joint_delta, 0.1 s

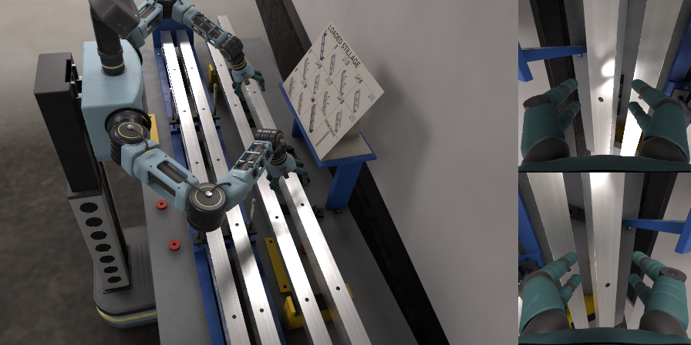R joints 81 60 -86 110 65 -72 53, 542 -245 247, 41 0 -91, 91 1 41, 72, tips 18 -44 131, 19 44 131, -19 44 131, -19 -44 131. L joints 107 58 -118 111 72 -61 59, 537 252 245, 41 1 -91, -91 -1 -41, 72, tips 19 44 131, 19 -44 131, -19 -44 131, -19 45 131. Torso joints 739. Base. Camera 136 -1065 1265, 23 64 -74, 96 -25 8

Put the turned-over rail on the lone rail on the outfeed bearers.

R527475514325643426321491t500501500i500499500m500499500r500501500 L505485507329694433278495t500499500i500501500m500501500r500499500 T498 B500500500
